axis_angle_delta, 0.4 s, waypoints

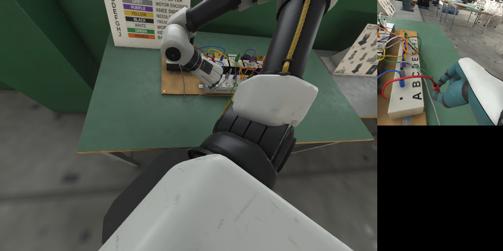R 244 -448 136, -3 -46 -88, -96 -24 16, 2, tips 15 35 125, 15 60 126, 7 45 63, -10 43 57, -22 42 52. Base. Head -50 60. Camera 108 -56 524, 18 -38 -91, -76 -64 12

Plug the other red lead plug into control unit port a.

position: 2.6 -3.0 0.0; rotation: -0.79 -0.50 -0.37 16.8; gripper: 0.0; thumb: 0.1 0.8 -0.2; index: 0.1 -0.8 -0.2; middle: 0.0 0.0 -0.1; ring: 0.0 0.0 0.0; little: 0.1 0.0 -0.1
head: 0.0 -0.1
